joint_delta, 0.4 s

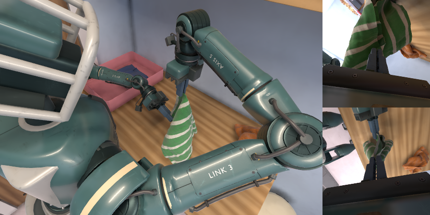R joints 117 34 -81 107 -62 102 -10, 368 -98 1113, 3 6 -100, 100 -3 3, 4. L joints 62 41 -77 114 -66 31 161, 380 -58 938, -5 -95 -31, 88 11 -47, 3. Torso joints 332. Base. Camera 19 -340 1475, 50 47 -72, 70 -72 2

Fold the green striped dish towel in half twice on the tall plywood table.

R493548510532496452476501 L580527475535424554496497 B500500500
